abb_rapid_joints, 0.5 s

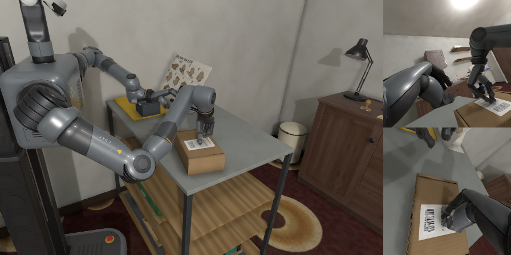R joints 47 19 -33 94 48 -95 -6, 580 -15 914, -12 -23 -97, 50 83 -26, 0, tips 16 37 124, 24 48 123, 6 44 75, -13 40 67. L joints 16 88 -32 144 153 37 -58, 513 130 1007, 66 -50 -57, -64 3 -77, 18, tips 17 -29 124, 25 -64 125, 6 -64 124, -13 -40 67. Torso joints 621. Base. Camera 306 -894 1447, 23 86 -46, 97 -23 5
T_ROB_R: MoveAbsJ [46.5,19.0,-33.1,93.7,48.1,-94.8,-6.0], vmax, fine, tool0;
T_ROB_R: g_MoveTo 0.0;
T_ROB_R: Set_thumb [15.7,37.0,123.6];
T_ROB_R: Set_index [23.5,47.6,123.3];
T_ROB_R: Set_middle [5.6,43.6,74.8];
T_ROB_R: Set_ring [-13.1,40.4,66.6];
T_ROB_L: MoveAbsJ [15.8,87.6,-31.6,143.9,153.5,36.7,-58.1], vmax, fine, tool0;
T_ROB_L: g_MoveTo 18.5;
T_ROB_L: Set_thumb [16.7,-29.1,123.6];
T_ROB_L: Set_index [25.0,-64.0,125.0];
T_ROB_L: Set_middle [5.6,-64.0,124.3];
T_ROB_L: Set_ring [-13.1,-40.2,66.7];
Set_torso [620.6];
Set_base [0.0,0.0,0.0];

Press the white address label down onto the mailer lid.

T_ROB_R: MoveAbsJ [46.9,19.2,-32.5,95.3,48.8,-97.1,-5.0], vmax, fine, tool0;
T_ROB_R: Set_thumb [16.6,41.0,122.3];
T_ROB_R: Set_index [23.5,48.1,123.6];
T_ROB_R: Set_middle [5.6,43.6,69.0];
T_ROB_R: Set_ring [-13.2,40.4,61.8];
T_ROB_L: MoveAbsJ [15.6,87.8,-31.5,144.0,153.2,36.7,-57.8], vmax, fine, tool0;
T_ROB_L: Set_thumb [16.6,-28.3,123.2];
T_ROB_L: Set_index [25.1,-63.9,125.0];
T_ROB_L: Set_middle [5.6,-64.5,124.3];
T_ROB_L: Set_ring [-13.2,-40.0,66.1];
Set_base [-0.1,0.0,0.0];
